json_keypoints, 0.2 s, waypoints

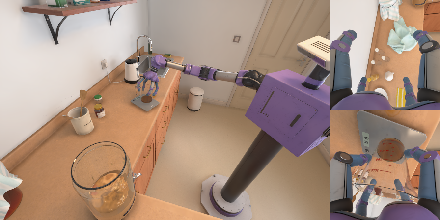R 582 -771 1046, 47 17 -87, 0 98 19, 102, tips 0 -64 178, 81 1 179, 0 57 178, -55 0 177. L 410 667 1495, 64 -14 -75, 5 -97 23, 195, tips 0 110 179, 110 0 179, 0 -110 179, -110 0 179. Camera 923 266 1750, -35 -68 -64, -90 42 5
{"right": {"points": [526.0, -791.6, 1150.2, 582.1, -831.1, 1034.4, 582.5, -711.4, 1058.0], "thumb": [0.0, -64.4, 178.0], "index": [81.1, 1.0, 178.9], "middle": [0.5, 57.3, 178.0], "ring": [-55.1, -0.1, 177.4]}, "left": {"points": [332.9, 683.7, 1585.2, 415.9, 562.2, 1519.4, 404.1, 771.5, 1470.3], "thumb": [0.0, 109.8, 178.8], "index": [109.9, 0.0, 178.8], "middle": [0.0, -109.9, 178.8], "ring": [-109.9, 0.0, 178.8]}}

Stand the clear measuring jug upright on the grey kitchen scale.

{"right": {"points": [528.0, -789.8, 1145.7, 584.7, -822.8, 1031.7, 585.0, -717.3, 1052.0], "thumb": [0.0, -28.3, 167.0], "index": [25.4, -0.2, 165.9], "middle": [-0.1, 8.5, 157.0], "ring": [-9.2, 0.4, 157.5]}, "left": {"points": [333.0, 683.9, 1585.1, 416.0, 562.3, 1519.4, 404.2, 771.7, 1470.1]}}
